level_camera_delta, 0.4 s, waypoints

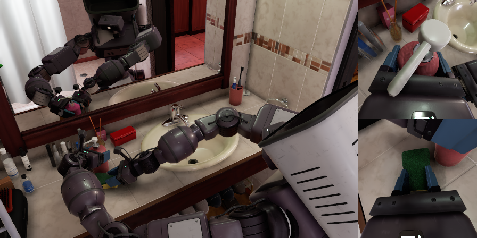R -277 870 838, -89 46 -3, -3 1 100, 37. L -337 813 924, 33 42 85, 93 0 -37, 71. Camera 1699, -1 57 82, 100 1 0

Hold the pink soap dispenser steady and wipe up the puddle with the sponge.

R530503526500501499496 L500500500500500500494
